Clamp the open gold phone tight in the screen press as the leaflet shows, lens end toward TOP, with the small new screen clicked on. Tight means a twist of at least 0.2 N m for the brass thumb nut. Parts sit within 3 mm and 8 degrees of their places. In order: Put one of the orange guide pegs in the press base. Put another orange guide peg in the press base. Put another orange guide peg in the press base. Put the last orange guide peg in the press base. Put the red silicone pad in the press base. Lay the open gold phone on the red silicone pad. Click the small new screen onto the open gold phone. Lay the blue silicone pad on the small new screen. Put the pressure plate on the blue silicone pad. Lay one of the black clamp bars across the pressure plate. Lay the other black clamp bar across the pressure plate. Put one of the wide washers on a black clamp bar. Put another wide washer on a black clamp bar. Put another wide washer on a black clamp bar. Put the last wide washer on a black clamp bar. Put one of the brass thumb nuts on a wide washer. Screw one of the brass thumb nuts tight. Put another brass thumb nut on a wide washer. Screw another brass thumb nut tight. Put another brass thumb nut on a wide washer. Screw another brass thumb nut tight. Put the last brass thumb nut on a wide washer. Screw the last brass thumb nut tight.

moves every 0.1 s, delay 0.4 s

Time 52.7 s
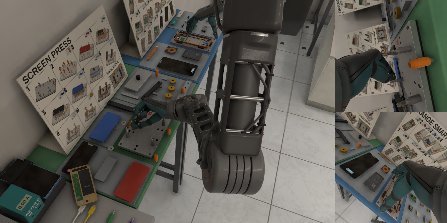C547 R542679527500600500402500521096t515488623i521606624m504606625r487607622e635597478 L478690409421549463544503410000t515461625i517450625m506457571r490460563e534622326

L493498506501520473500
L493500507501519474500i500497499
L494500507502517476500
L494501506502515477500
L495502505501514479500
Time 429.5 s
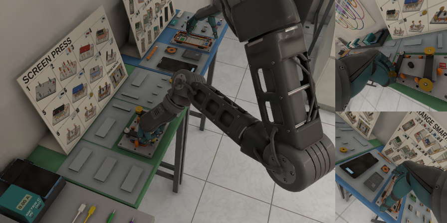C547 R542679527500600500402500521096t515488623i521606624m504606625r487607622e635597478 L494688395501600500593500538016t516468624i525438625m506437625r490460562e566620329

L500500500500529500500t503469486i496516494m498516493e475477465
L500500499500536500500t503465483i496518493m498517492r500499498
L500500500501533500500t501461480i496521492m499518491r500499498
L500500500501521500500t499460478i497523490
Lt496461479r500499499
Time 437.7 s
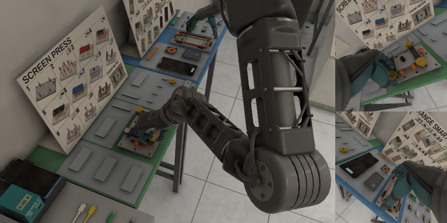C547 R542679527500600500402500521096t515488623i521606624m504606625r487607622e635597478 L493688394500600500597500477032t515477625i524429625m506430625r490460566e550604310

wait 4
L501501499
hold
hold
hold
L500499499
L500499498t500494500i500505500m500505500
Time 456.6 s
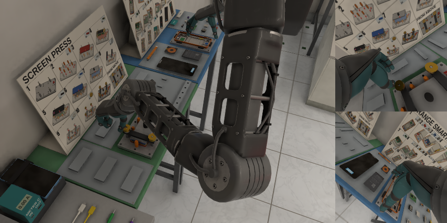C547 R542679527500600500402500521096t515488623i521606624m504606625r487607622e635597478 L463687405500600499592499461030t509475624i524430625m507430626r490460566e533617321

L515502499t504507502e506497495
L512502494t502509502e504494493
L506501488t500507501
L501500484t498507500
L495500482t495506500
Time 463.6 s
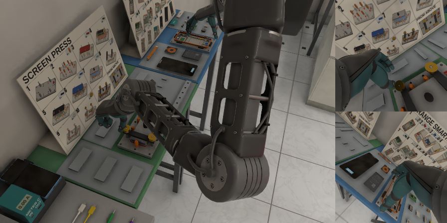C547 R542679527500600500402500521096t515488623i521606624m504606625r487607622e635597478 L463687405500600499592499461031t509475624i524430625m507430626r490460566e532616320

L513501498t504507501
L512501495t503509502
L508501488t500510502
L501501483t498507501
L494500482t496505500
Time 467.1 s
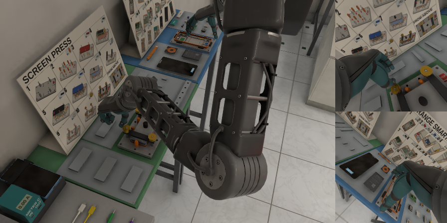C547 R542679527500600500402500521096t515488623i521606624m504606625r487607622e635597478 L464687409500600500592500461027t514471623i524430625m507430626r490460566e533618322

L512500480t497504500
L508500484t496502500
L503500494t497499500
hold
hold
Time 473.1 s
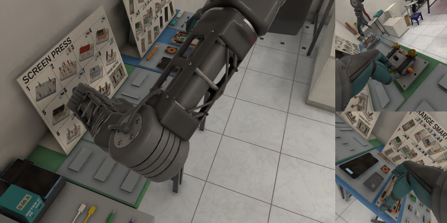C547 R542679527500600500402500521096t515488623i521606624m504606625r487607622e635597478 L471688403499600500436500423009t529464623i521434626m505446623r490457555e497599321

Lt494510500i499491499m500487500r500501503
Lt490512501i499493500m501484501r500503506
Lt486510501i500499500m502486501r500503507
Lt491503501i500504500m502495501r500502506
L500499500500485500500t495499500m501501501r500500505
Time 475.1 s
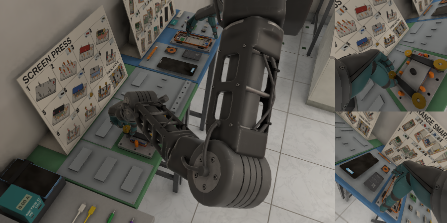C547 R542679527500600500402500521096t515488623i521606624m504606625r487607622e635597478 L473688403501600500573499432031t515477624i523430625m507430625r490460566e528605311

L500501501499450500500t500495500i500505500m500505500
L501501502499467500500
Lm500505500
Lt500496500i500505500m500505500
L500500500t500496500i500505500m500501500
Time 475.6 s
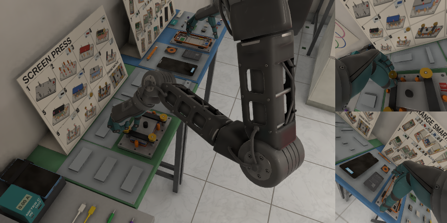C547 R542679527500600500402500521096t515488623i521606624m504606625r487607622e635597478 L473688403500600501598499519031t515477624i523430625m507430625r490460566e556627335

Lt499500500i501500500m500501500
Lt501484495i499507497m499508496r500500499
Lt503468487i498515494m499516493r500500497
Lt506458478i497522491m498522489
Lr500500497
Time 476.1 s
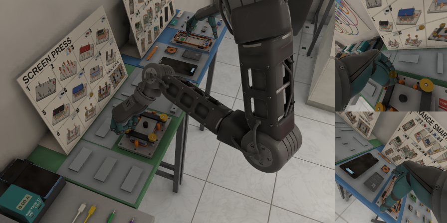C547 R542679527500600500402500521096t515488623i521606624m504606625r487607622e635597478 L473688403500600500593500538020t515472625i524436626m507436626r490460566e560632347

Lt507460479i496522491r500500497
L498499501500500500500i494525489m504509495
Lt508462479i494526489m504509496r500500497
Lt506470486i495520492m503507497
Lt502489497i500508498m500503499r500500501
Lt500502500i508500500m497499500
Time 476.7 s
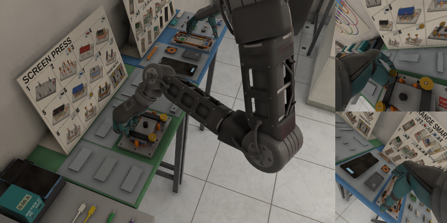C547 R542679527500600500402500521096t515488623i521606624m504606625r487607622e635597478 L473688403500600500593500538009t513466623i526436625m501447621r490460562e560632347

L497499506t500504500i503498499m496495500
Lt501505500i502496500m497494501
Lt503508501i500493500m500487502r500500502
Lt504508501i500497500m503485503r500500503
Lt503506501i498499500m506485503r500500504
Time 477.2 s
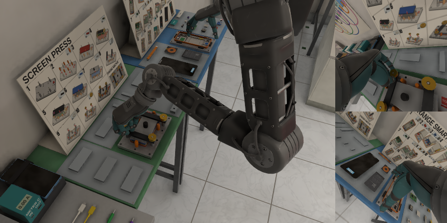C547 R542679527500600500402500521096t515488623i521606624m504606625r487607622e635597478 L473688402501600499592500538011t512467623i524434626m503448622r490460561e560632347

Lt501502501m503494502
L500500501i499501500m503500500
L499500501t500494500i500505500m501505500r500500501
L499500501m501505500
Lt500494500i500505500m501505500
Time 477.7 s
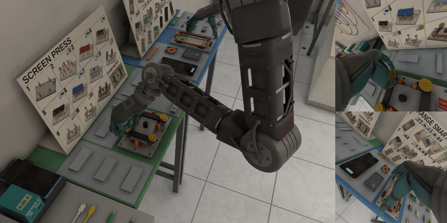C547 R542679527500600500402500521096t515488623i521606624m504606625r487607622e635597478 L473688403501600500593500538032t515477624i525429625m503430625r490460564e560632348

Lt500496500i500505500m500505500
Lt500496500i500505500m500505500
Lt500501500i500505500m500505500
Lt500492498i499503499m500504498
Lt502475491i498511496m500511495r500500498
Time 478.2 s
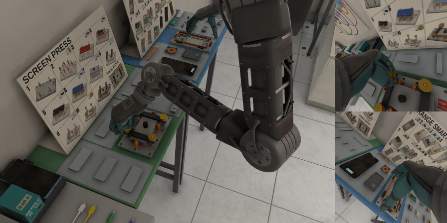C547 R542679527500600500402500521096t515488623i521606624m504606625r487607622e635597478 L473688404501600500593500538023t515472624i524434625m506433625r490460566e560632348

Lt505460480i497518492m499518490r500500497
Lt505457477i497521491m499520489
Li496521491m499521489r500500497
Lt502460479r500500497
Lm497522489
Lr500500497
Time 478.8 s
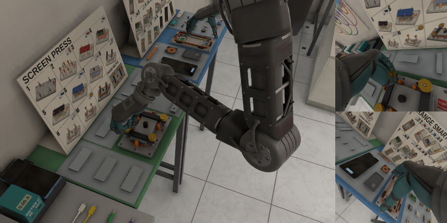C547 R542679527500600500402500521096t515488623i521606624m504606625r487607622e635597478 L473688404501600500593500538016t516469624i524438625m506437625r490460564e560632348

hold
L501500500500503500500t502458477r500499497
L501500500500515500500
L502500500500528500500e486484460
L502500500500535500500t501459478r500499498
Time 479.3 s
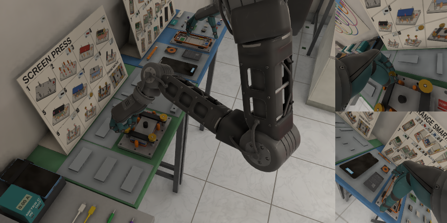C547 R542679527500600500402500521096t515488623i521606624m504606625r487607622e635597478 L472688404501600500592500538015t518468624i522439625m511437625r490460560e560632348

L502500500500535500500
L503500501501523500500
Lt497470482i499517492m495522489r500499499
L505501494t497479487i499517493m495519491
L505501494499500499500m496520490r500499500
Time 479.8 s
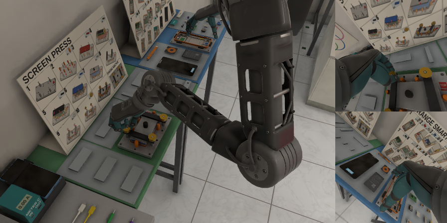C547 R541679527500600500402500521096t515488623i521606624m504606625r487607622e635597478 L472688404500600500600500501009t524464623i521441624m510437625r490458557e555627336

L505501495499504499500t496479486i496520491m498521489
L506502496499522499500t495479487m495520490
L506502496499542499500t495482490i496520492m497519491e454462456
L506502496499552499500t494485492i492517493m500516492e439451454
L507502496500551499500t493490496i490514495m499514494
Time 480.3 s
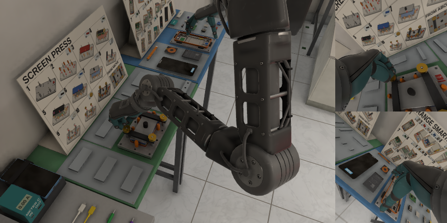C547 R541679528500600500402500521096t515488623i521606624m504606625r487607622e635597478 L472688405499600500599501486000t526447617i523443625m509441624r490457556e551623328

L508502495500535499500t492497500i490512496m498509496
L507503495500515499500t493503503i494511497m500505498
L507504496t494508504i497511497m500503498
L507504496t494511505i498510498m500502499
Lt495512505i498509498
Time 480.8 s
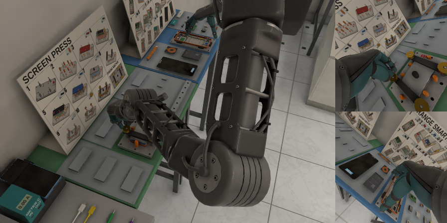C547 R541679527499600500402500521096t515488623i521606624m504606625r487607622e635597478 L471687404499600500564501423000t523445617i527440626m506446624r490457556e529607312

L506502495t495515505i498505498m500500499r500501502
L505500494t496523506i499497499m500493500r500501505
L504498494t496530506i500488499m500487500r500504507
L503497495499500499500t497530506m500487500r500502507
L501496498t498526503i500491499r500501505
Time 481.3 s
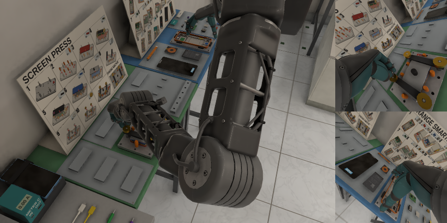C547 R541679528500600500402500521096t515488623i521606624m504606625r487607622e635597478 L472687405499600501559501419000t519446618i525440627m506443625r490457556e524603311

L501494500t499513501r500499504
L500494500t500502500m500499500r500500502
L500496500t500497500r500500501
hold
hold
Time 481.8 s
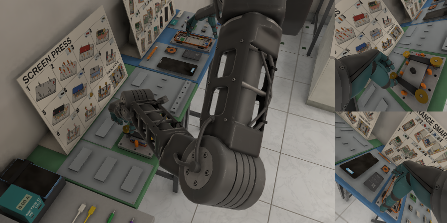C547 R542679527500600500402500521096t515488623i521606624m504606625r487607622e635597478 L473685403500600500559500419035t515479624i524429625m506429625r490460565e524601309

hold
L500500500
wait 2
L499503499500499500500t500498500m500501500
L498507499500498500500t501492499i499503500m500504499r500500498
L499511499t500495499i499502500m500503499r500500499
L500511500t501487497i499506499m500507498r500500498
L500507500t499504501i500499501m500499501r500500501
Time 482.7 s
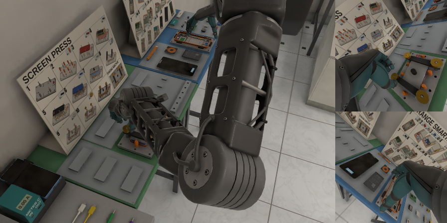C547 R542679527500600500402500521096t515488623i521606624m504606625r487607622e635597478 L473683403500600500559500419035t515478624i524428625m506428625r490460566e524600309

hold
Lt499508502i501497501m500496502
Lm500498500
L501501500500497500500t500501500i500501500
L501501501500482499500
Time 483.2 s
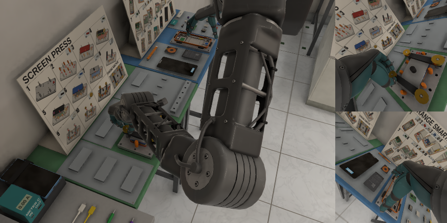C547 R542679527500600500402500521096t515488623i521606624m504606625r487607622e635597478 L473687403500600500561500420022t516470623i523433625m506434624r490460565e525602310

L501501502500465499500
L501501502500456500500t500499500m500501500
L500500500499453500500e553542537
L499499499499453500500
L499500499499453500500
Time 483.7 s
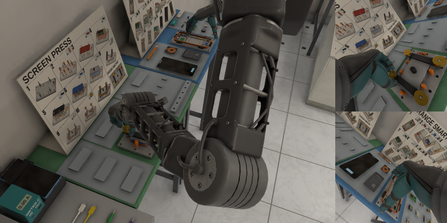C547 R541679527500600500402500521096t515488623i521606624m504606625r487607622e635597478 L473688403500600500568499426032t515477625i524430626m506430625r490460566e528605311

L499501500499453500500
L499501501498456500500t500494500i500507500m500505500e525528559
L499500501498472500500
L499500500499489501500t500494500i500507500m500505500
Lt500495500i500502500m501500500
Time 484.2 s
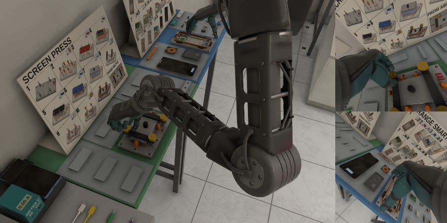C547 R542679527500600500402500521096t515488623i521606624m504606625r487607622e635597478 L473688403501600501600499497030t515476625i523431626m506431625r490460566e553624331

Lt501492498i500505499m500503499
Lt502475490i498514495m499511495r500500498
Lt505461481i497522491m499519491r500500497
Lt505458477i496524489m499521490
Li496524489m499521490r500500497
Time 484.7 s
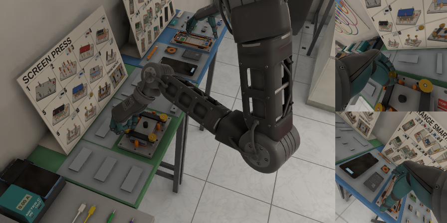C547 R542679527500600500402500521096t515488623i521606624m504606625r487607622e635597478 L473688403501600500592499538020t515471625i524437626m506435625r490460566e559632347

Lt503459478r500500497
Li493519492m499522489
Li492510496m500523488r500500497
hold
Lt501471486i498510496m495520491
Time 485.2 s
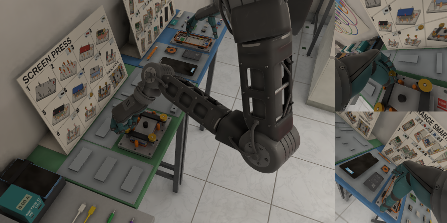C547 R542679527500600500402500521096t515488623i521606624m504606625r487607622e635597478 L473688404501600500592499538013t518467624i527442624m506436625r490460563e559632347

Lt496502501i501501499m498505498r500500501
L506501493t495516505i502499499m500495501
Lt495518505i501498499m501493501
Lt494520505i501497500m500491501
Lt489527506i501491501m498492501r500500503
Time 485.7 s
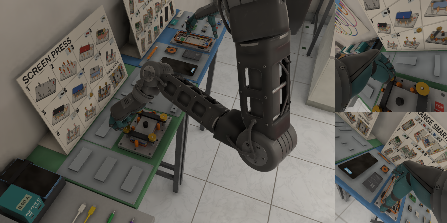C547 R541679528499600500402499521096t515488623i521606624m504606625r487607622e635597478 L471688405500600501593500538000t523450618i522445624m509439624r490460559e558632348

Lt486530506i500490501m498498500r500500504
Lt484532505r500500505
Lt491513501i499496501
Lt500497500i499498501m499501500r500500502
Lt504491500
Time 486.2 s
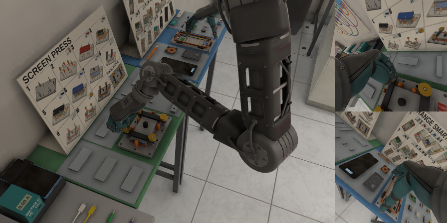C547 R541679528500600500402500521096t515488623i521606624m504606625r487607622e635597478 L471687404499600501592500538008t526458619i525440624m509430626r490460560e559632347

L501500499t504491500
L500500498t502492500i500506500m500505500
Lt501494500
Lt500495500i500506500m500506500
Lt500495500i500507500m500506500
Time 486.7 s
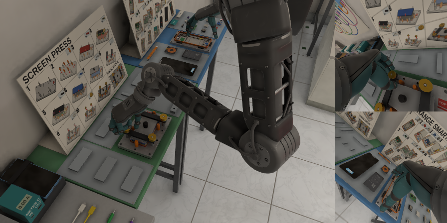C547 R542679527500600500402500521096t515488623i521606624m504606625r487607622e635597478 L473688403501600500592500538036t513481625i524431626m506430625r490460566e559632347

Lt500495500i500502500m500506500
Lt500499499i500503499m500501499
Lt502483494i498510496m499507496r500500499
Lt504467486i497518493m499515492r500500497
Lt506456478i496524490m499521489
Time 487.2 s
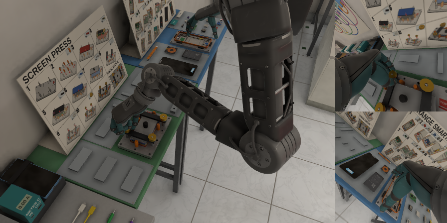C547 R542679527500600500402500521096t515488623i521606624m504606625r487607622e635597478 L473688403500600500592500538020t515472625i524437626m506437626r490460566e559632347

Lt506458478r500500497
Li493524489m498521489r500500497
L500499504t510460479i489522490
Lt512460478r500500497
Lt510467484i490515494m503514493r500499497
L497498500500502500500t511465480i489517492m504513492
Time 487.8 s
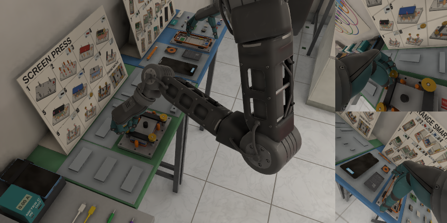C547 R542679527500600500402500521096t515488623i521606624m504606625r487607622e635597478 L473688402501600499592500538012t511468623i531441625m511440624r490460562e559632346

L497498500500514500500i489518492m504513493r500499498
L497499499500528500500t511462479i489524490m504518491r500499498
L496499498500536501500
L496499500500535501500
L496498502500523500500t505464481i488525489m502512493r500499499
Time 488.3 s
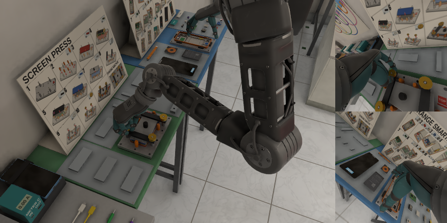C547 R542679527500600500402500521096t515488623i521606624m504606625r487607622e635597478 L474688403501600500593499536006t509463622i529440625m500444623r490459558e560631346

Lt501468485i488523491m501506496
L497499505t498473488i489522492m501501499
Lt495475490i495524492m499498501
Lt496481493i496517495
Lt499493498i500506499m500498501
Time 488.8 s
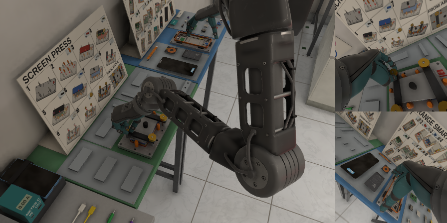C547 R542679527500600500402500521096t515488623i521606624m504606625r487607622e635597478 L473688401501600499599499488008t519465623i529433627m506451621r490457556e552622328

L499499505t502501500i500499500
Lt502503500i501497500m501496501
Lt501504499i500495499m501493501
Lt498511500i499493498m502479504r500502504
Lt497509500i498497498m502474505r500501505
Lt497505501i498501499m502468508r500500507
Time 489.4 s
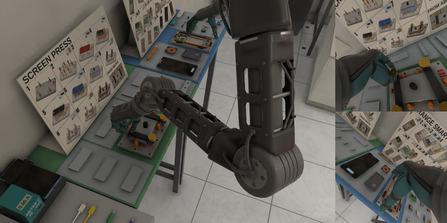C547 R542679527500600500402500521096t515488623i521606624m504606625r487607622e635597478 L473688401501600499599499488010t518468624i526432628m505454619r490457556e551622328

Lm501468508r500501506
Lt498499501i499503500m501470508r500501505
L500501501500498500500t499499500m500500501
L500500498500486500500m499511500e509509514
L500499499500472500500m499513500
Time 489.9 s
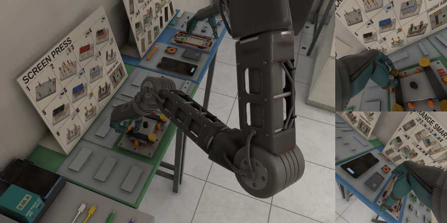C547 R542679527500600500402500521096t515488623i521606624m504606625r487607622e635597478 L473688401501600498599499488028t517478624i525427626m506443618r490458560e551622327

L501500501500465500500m500508499
L501501500500466500500t500496500i500506499m500506499r500501501
L500501499499477500500m500506499
L500500499i500506500m500505500
Lt500496500i500504500m500504500
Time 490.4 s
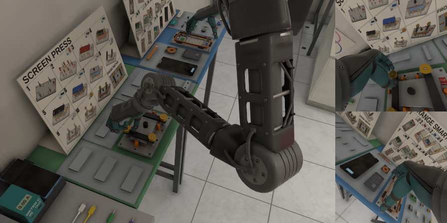C547 R542679527500600500402500521096t515488623i521606624m504606625r487607622e635597478 L473688403501600500600499506033t515476624i524430626m506427626r490459565e555626334

Li500499500m500504500
Lt499499500m500505500
Lt499501500
Lt500491498i499505499m500503499r500500499
Lt503475491i498513496m499510495r500500497
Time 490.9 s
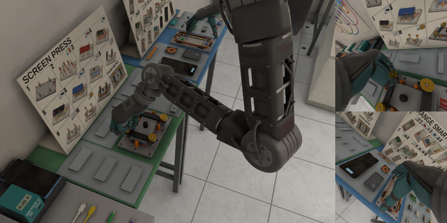C547 R542679527500600500402500521096t515488623i521606624m504606625r487607622e635597478 L473688403501600500592499538022t516473624i524435626m506435625r490460566e560632347

Lt503472490i498514496m499512494
Lt504472488i498515495m499513493r500500497
Lt505471488i498516495m500513494r500500497
Lt505469487i497518494m500512494
Lt506466484i497521492m500513494r500500497
Lt507463481i496523491m499514493r500499497
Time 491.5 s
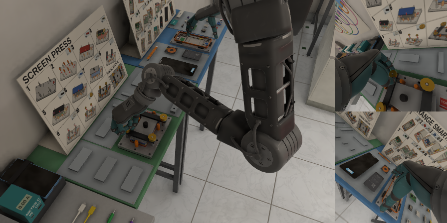C547 R542679527500600500402500521096t515488623i521606624m504606625r487607622e635597478 L473688402501600499592500538016t514469624i523436625m506439625r490460564e560632347

L499500502501502500500t509462479i496523490m499515492
L499500502501515500500t510460479i495526489m500515493r500499497e491493478
L499499501500528500500i496527489
L498499501500536500500
L499499505501535500500t508460478i496528488m497511494r500499499
